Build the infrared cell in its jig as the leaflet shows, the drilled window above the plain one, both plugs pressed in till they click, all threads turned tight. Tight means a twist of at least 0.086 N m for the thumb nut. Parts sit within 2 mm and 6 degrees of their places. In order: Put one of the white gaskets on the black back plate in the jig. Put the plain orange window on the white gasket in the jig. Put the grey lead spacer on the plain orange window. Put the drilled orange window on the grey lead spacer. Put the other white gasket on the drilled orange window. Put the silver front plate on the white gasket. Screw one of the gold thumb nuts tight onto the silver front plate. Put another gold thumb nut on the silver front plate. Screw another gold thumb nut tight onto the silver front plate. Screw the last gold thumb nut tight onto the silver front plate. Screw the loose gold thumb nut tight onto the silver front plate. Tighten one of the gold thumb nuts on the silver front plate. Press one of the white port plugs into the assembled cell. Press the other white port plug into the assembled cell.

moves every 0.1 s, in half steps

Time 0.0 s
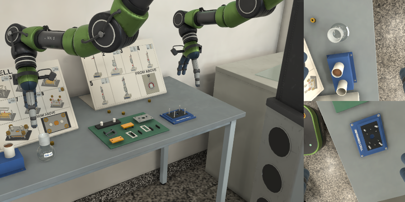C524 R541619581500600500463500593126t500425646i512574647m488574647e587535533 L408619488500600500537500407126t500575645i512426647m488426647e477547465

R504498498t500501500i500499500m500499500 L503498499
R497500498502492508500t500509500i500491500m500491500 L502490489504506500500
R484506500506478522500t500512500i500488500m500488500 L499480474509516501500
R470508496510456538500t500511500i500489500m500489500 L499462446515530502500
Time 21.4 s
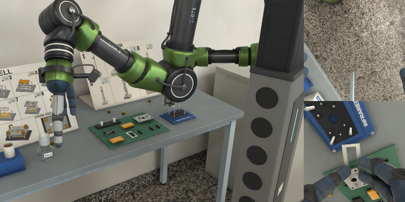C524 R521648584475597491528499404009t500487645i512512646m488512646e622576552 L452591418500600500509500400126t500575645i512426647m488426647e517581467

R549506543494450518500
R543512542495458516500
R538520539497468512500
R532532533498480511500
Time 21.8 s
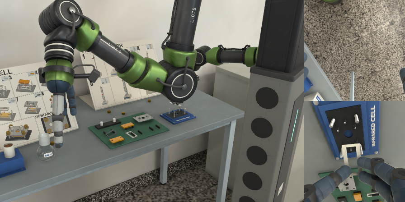C524 R529650591471594480553499415009t500487645i512512646m488512646e621574538 L452591418500600500509500400126t500575645i512426647m488426647e517581467

R522530522499490506500
R513520513
hold
hold
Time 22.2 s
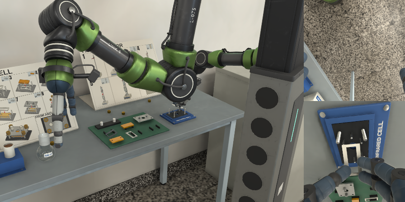C524 R532654594469593478557499418009t500487645i512512646m488512646e618575535 L452591418500600500509500400126t500575645i512426647m488426647e517581467

hold
R500508496501498498500
R500514496
R500522496
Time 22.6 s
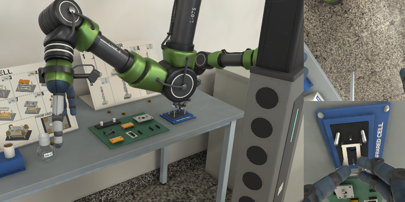C524 R532656593470593478557499418009t500487645i512512646m488512646e618575535 L452591418500600500509500400126t500575645i512426647m488426647e517581467

R501524498
R501524498
R502520501
R503518499
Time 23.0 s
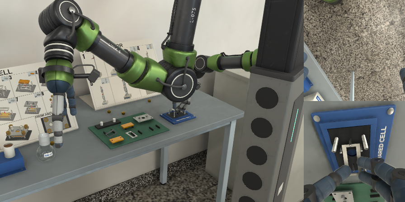C524 R532659593470593478557499418009t500487645i512512646m488512646e617575536 L452591418500600500509500400126t500575645i512426647m488426647e517581467

R503514499
hold
Rm500495498
Rt500504498i500498499m500498499
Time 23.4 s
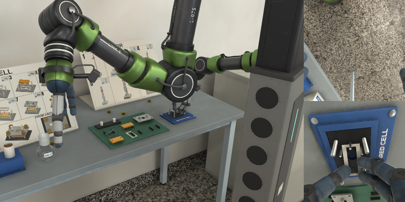C524 R532661593470593478557499418009t500487645i512512646m488512646e617575537 L452591418500600500509500400126t500575645i512426647m488426647e517581467

Rt500498500i500502500m500502500
Rt500495500i500505500m500505500
Rt500494501i500506501m500506501
hold
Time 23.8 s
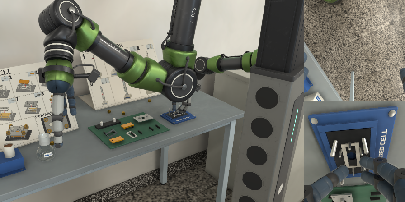C524 R532661593470593478557499418017t500482645i512517647m488517647e617575537 L452591418500600500509500400126t500575645i512426647m488426647e517581467

R502498501i500502500m500502500
R501484503504500498500
R502470501506500494500
R503464502512500484500
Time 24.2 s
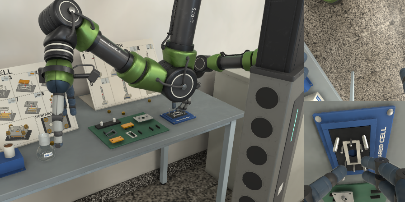C524 R532659593471594480557500418020t500481646i512518646m488518646e618575537 L452591418500600500509500400126t500575645i512426647m488426647e517581467

R505466503517500475500
R506470506521500468500
R507474509525500466500
R505478508524500468500
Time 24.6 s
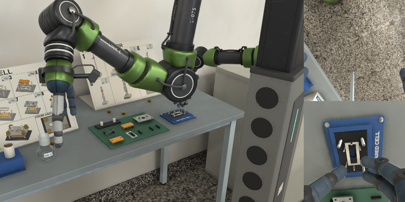C524 R533654594487599490557500418020t500481646i512518646m488518646e621575542 L452591418500600500509500400126t500575645i512426647m488426647e517581467

R506480506521500473500
R502486504513500482500
hold
R502498501
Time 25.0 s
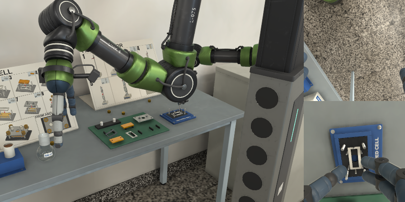C524 R534651595500600500557500418020t500481646i512518646m488518646e621576547 L452591418500600500509500400126t500575645i512426647m488426647e517581467

hold
hold
R486488489
R467476478
R434476458
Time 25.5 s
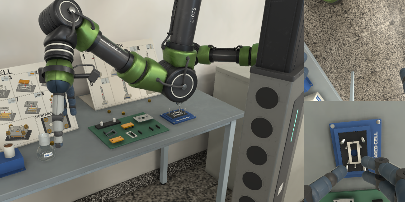C524 R530649593500600500557500418020t500481646i512518646m488518646e620576548 L452591418500600500509500400126t500575645i512426647m488426647e517581467

R408484443
R391494433
R384498429501500503500
R383498426
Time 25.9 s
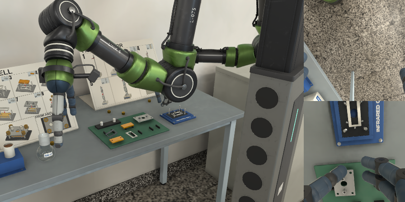C524 R512648582500600501557501418020t500481646i512518646m488518646e609580557 L452591418500600500509500400126t500575645i512426647m488426647e517581467

R383498426
R383498426
R385500427
R387506428
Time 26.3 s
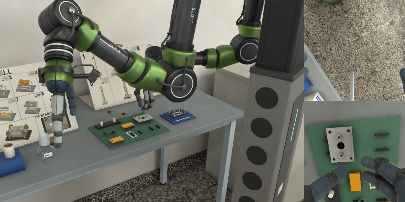C524 R491648569499600501557501418020t500481646i512518646m488518646e590581559 L452591418500600500509500400126t500575645i512426647m488426647e517581467

R392514431499500502500
R415528447
R444538465
R474532482
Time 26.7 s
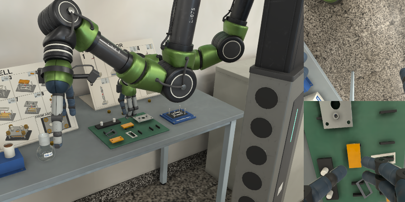C524 R477653560499600501557501418020t500481646i512518646m488518646e573579557 L452591418500600500509500400126t500575645i512426647m488426647e517581467

hold
R501504498
hold
hold
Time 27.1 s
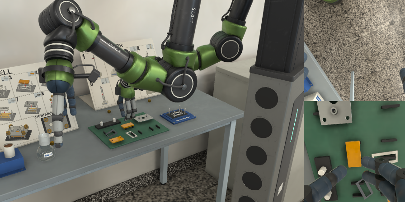C524 R476655560498600501557501418020t500481646i512518646m488518646e571579556 L452591418500600500509500400126t500575645i512426647m488426647e517581467

hold
R502514501
R502528501
R502536501500502500500
R503534499
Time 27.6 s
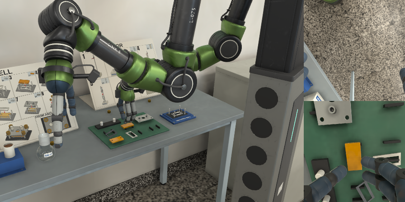C524 R476659560499600501557501418020t500481646i512518646m488518646e569578556 L452591418500600500509500400126t500575645i512426647m488426647e517581467

R503526499
R503520499
hold
hold
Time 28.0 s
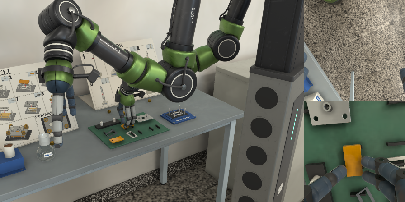C524 R476663560499600501557501418020t500481646i512518646m488518646e568578556 L452591418500600500509500400126t500575645i512426647m488426647e517581467

R502500501
Rt500505500i500496500m500496500
Ri500495500
Rt500505500m500496500
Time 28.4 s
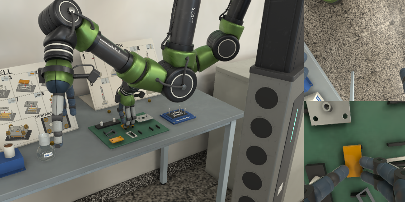C524 R476663560499600501557501418014t500484646i512515647m488515646e568578556 L452591418500600500509500400126t500575645i512426647m488426647e517581467

Rt500506500i500501500m500495500
Ri500501500
Rt500502500i500499500m500499500
Rt500505497i500494498m500496498
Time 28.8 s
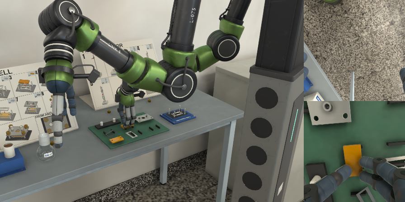C524 R476663560498600501557501418009t500488646i512515647m488513647e568578556 L452591418500600500509500400126t500575645i512426647m488426647e517581467

Rt500509495i500491497m500493497
Rt500512494i500490496m500491496
hold
R503498499
R503486499
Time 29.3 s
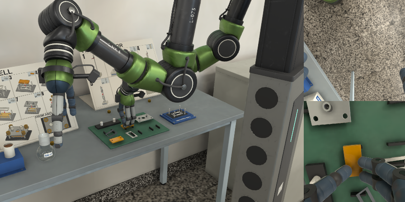C524 R476663560499600501557501418009t500488645i512513646m488513646e568578556 L452591418500600500509500400126t500575645i512426647m488426647e517581467

R504472500
R507458504
R515450509499500502500
R538440523498500503500
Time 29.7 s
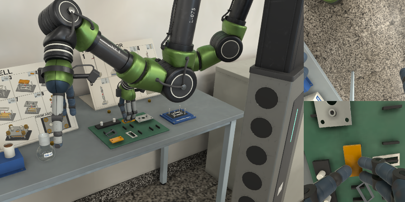C524 R477656561498600500557501418009t500488645i512514646m488513646e571579557 L452591418500600500509500400126t500575645i512426647m488426647e517581467

R560436536496500507500
R584450550495500509500
R598470558491500511500
R607488563491500511500
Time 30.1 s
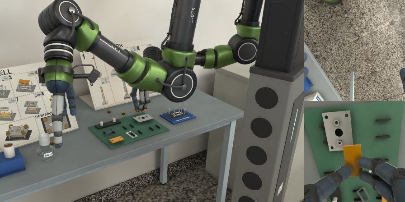C524 R491648569493600496557501418009t500488645i512514646m488513646e588581559 L452591418500600500509500400126t500575645i512426647m488426647e517581467

R610498566491500511500
R610500566491500511500
R611500564491500511500
R609500563493500512500
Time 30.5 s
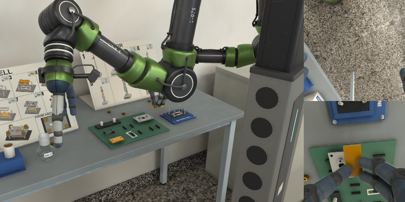C524 R510648580486599491557500418009t500488645i512514646m488513646e609580557 L452591418500600500509500400126t500575645i512426647m488426647e517581467

R609502563493500512500
R605508562494500510500
R598518558494500510500
R576530545495500509500
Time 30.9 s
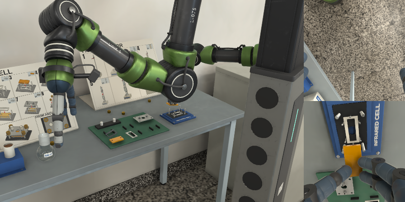C524 R527650590480597486557500418009t500488645i512514646m488513646e621576545 L452591418500600500509500400126t500575645i512426647m488426647e517581467

R552538531
R527528516
hold
R505504503
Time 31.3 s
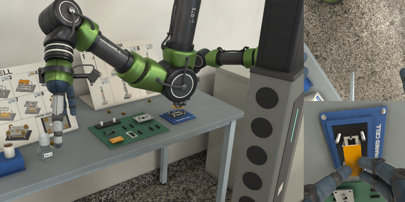C524 R532654593479597485557500418009t500488645i512514646m488513646e621575539 L452591418500600500509500400126t500575645i512426647m488426647e517581467

hold
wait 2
R502510501499502502500
R501518503
R501526503
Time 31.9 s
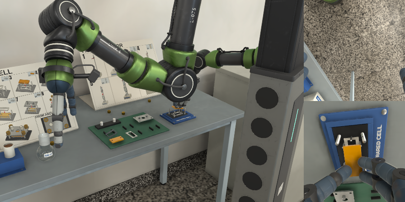C524 R532656593478596485556500417009t500488645i512514646m488513646e620575539 L452591418500600500509500400126t500575645i512426647m488426647e517581467

R500526500
R500522500
R500516500
R502510501
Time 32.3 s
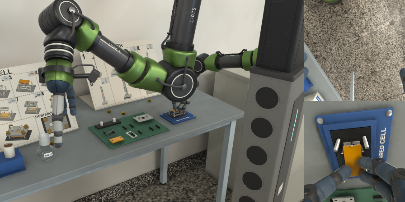C524 R531660594478596485556500417009t500488645i512514646m488513646e619575540 L452591418500600500509500400126t500575645i512426647m488426647e517581467

hold
Rt500507497i500494498m500494498
Rt500499499i500500499m500500499
Rt500494500i500504500m500504500
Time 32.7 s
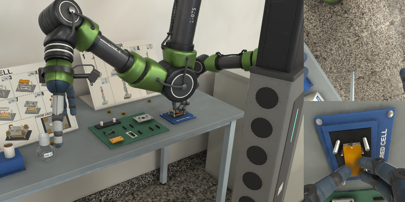C524 R531660594478596485556500417009t500488645i512514646m488513646e619576540 L452591418500600500509500400126t500575645i512426647m488426647e517581467

Rt500493500i500505500m500505500
Rt500494501
R502496501
R502482501501500498500
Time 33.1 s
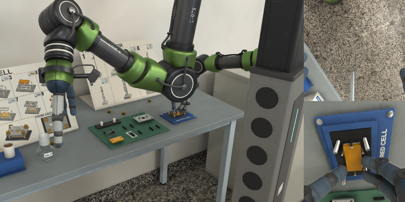C524 R531660594478596485556500417020t500481645i512518646m488518646e619576540 L452591418500600500509500400126t500575645i512426647m488426647e517581467

R503468502504500493500
R508460502511500481500
R509462505519500472500
R510468506521500468500
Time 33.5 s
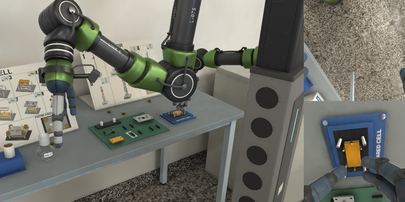C524 R532655594487599490556500417020t500481645i512518646m488518646e621575542 L452591418500600500509500400126t500575645i512426647m488426647e517581467

R508474507521500473500
R506484506514500480500
hold
hold
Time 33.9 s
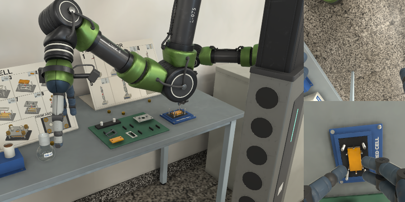C524 R534652595499600500556500417020t500481645i512518646m488518646e621576547 L452591418500600500509500400126t500575645i512426647m488426647e517581467

hold
R502498501
hold
R494492494
R480480483503498499500
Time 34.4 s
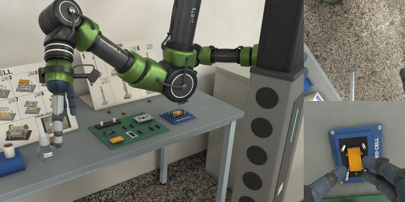C524 R534651595500600500556500417020t500481645i512518646m488518646e621576547 L452591418500600500509500400126t500575645i512426647m488426647e517581467

R453474465505494499500
R425480446511490497500
R404490431513486498500
R393496422514486497500
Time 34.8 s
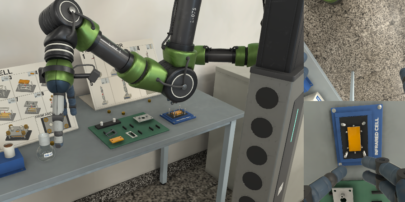C524 R523648588501600506560504420020t500481645i512518646m488518646e616578555 L452591418500600500509500400126t500575645i512426647m488426647e517581467

R389498417514486497500
R389498417514486497500
R389498417513486498500
R390498418514486499500
